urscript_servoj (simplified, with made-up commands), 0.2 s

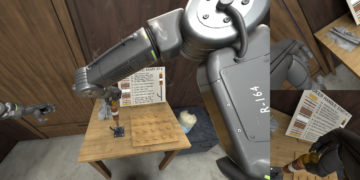R joints 136 0 -120 103 100 -77 125, 462 29 302, 1 1 -100, 83 -55 0, 20, tips 13 22 104, 20 54 106, 5 54 105, -9 36 47, -18 35 43. L joints 88 79 -94 93 111 -48 -3, 523 371 201, -9 -33 -94, -97 26 0, 26, tips 13 -13 91, 13 -66 91, 6 -37 63, -8 -33 55, -18 -33 50. Torso joints 720. Base. Camera 137 -14 622, 77 -16 -62, -21 -98 0
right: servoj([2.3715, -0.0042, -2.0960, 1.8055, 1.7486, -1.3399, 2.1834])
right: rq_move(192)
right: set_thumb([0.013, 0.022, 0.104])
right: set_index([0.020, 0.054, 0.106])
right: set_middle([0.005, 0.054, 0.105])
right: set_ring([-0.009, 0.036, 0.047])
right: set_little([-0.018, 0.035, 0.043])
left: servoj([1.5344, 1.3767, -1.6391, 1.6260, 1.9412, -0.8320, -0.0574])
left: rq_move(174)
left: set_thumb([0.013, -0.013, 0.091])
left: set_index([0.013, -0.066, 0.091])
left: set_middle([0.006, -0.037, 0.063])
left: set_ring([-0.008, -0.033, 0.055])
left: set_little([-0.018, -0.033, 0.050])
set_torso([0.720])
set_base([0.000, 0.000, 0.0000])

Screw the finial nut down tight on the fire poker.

right: servoj([2.3658, -0.0431, -2.1006, 1.7544, 1.8040, -1.4012, 2.2478])
right: rq_move(239)
right: set_thumb([0.015, 0.039, 0.099])
right: set_index([0.018, 0.044, 0.103])
right: set_middle([0.005, 0.046, 0.102])
right: set_ring([-0.009, 0.035, 0.047])
left: servoj([1.5353, 1.3764, -1.6391, 1.6280, 1.9395, -0.8318, -0.0548])
left: rq_move(175)
left: set_thumb([0.013, -0.014, 0.091])
left: set_index([0.013, -0.066, 0.092])
left: set_ring([-0.009, -0.034, 0.055])
set_base([0.000, 0.000, 0.0004])
